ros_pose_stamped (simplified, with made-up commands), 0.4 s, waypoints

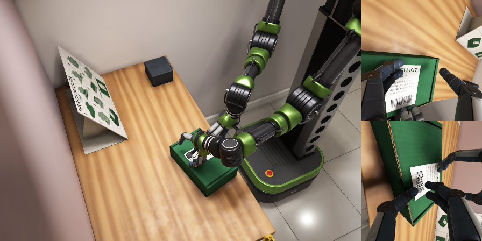R 600 163 98, 72 16 -68, 66 14 74, 13, tips 0 -16 146, 12 15 147, -12 14 147. L 710 175 116, 32 -41 -85, 22 -84 49, 73, tips 0 45 146, 12 -45 147, -12 -45 147. Base. Camera 989 780 1158, -24 -57 -79, -91 41 -1
right_pose: {position: {x: 0.6003, y: 0.1629, z: 0.0980}, orientation: {x: 0.577, y: 0.711, z: 0.313, w: 0.251}}
right_gripper: {position: 0.0134}
right_thumb: {thumb_x: 0.0000, thumb_y: -0.0160, thumb_z: 0.1458}
right_index: {index_x: 0.0115, index_y: 0.0147, index_z: 0.1466}
right_middle: {middle_x: -0.0115, middle_y: 0.0144, middle_z: 0.1465}
left_pose: {position: {x: 0.7099, y: 0.1752, z: 0.1156}, orientation: {x: 0.951, y: 0.150, z: 0.131, w: 0.238}}
left_gripper: {position: 0.0729}
left_thumb: {thumb_x: 0.0000, thumb_y: 0.0450, thumb_z: 0.1457}
left_index: {index_x: 0.0115, index_y: -0.0446, index_z: 0.1471}
left_middle: {middle_x: -0.0115, middle_y: -0.0454, middle_z: 0.1470}
base: {forward: 0.0000, left: 0.0000, turn_left: 0.000}

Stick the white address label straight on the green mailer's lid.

right_pose: {position: {x: 0.5926, y: 0.1623, z: 0.1152}, orientation: {x: 0.577, y: 0.713, z: 0.312, w: 0.250}}
right_gripper: {position: 0.0163}
right_thumb: {thumb_x: 0.0000, thumb_y: -0.0181, thumb_z: 0.1456}
right_index: {index_x: 0.0115, index_y: 0.0144, index_z: 0.1467}
right_middle: {middle_x: -0.0115, middle_y: 0.0146, middle_z: 0.1471}
left_pose: {position: {x: 0.7093, y: 0.1751, z: 0.1057}, orientation: {x: 0.949, y: 0.149, z: 0.132, w: 0.244}}
left_gripper: {position: 0.0844}
left_thumb: {thumb_x: 0.0000, thumb_y: 0.0455, thumb_z: 0.1457}
left_index: {index_x: 0.0115, index_y: -0.0447, index_z: 0.1471}
left_middle: {middle_x: -0.0115, middle_y: -0.0674, middle_z: 0.1450}
base: {forward: -0.0001, left: 0.0000, turn_left: 0.000}
